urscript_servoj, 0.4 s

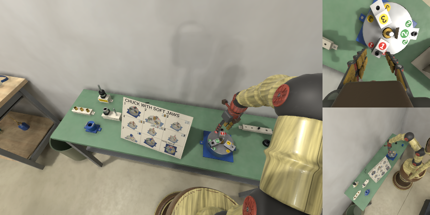R joints 9 12 37 95 0 36 137, 551 -76 117, 0 0 -100, -56 83 0, 57. Torso joints 319. Base. Camera 50 206 922, 57 12 -81, 21 -98 0
servoj([0.1485, 0.2047, 0.6508, 1.6516, 0.0036, 0.6267, 2.3989])
rq_move(145)
set_torso([0.319])
set_base([0.000, 0.000, 0.0000])

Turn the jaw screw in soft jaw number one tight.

servoj([0.1479, 0.2058, 0.6509, 1.6510, 0.0024, 0.6276, 2.4003])
rq_move(222)
set_base([0.000, 0.000, -0.0001])
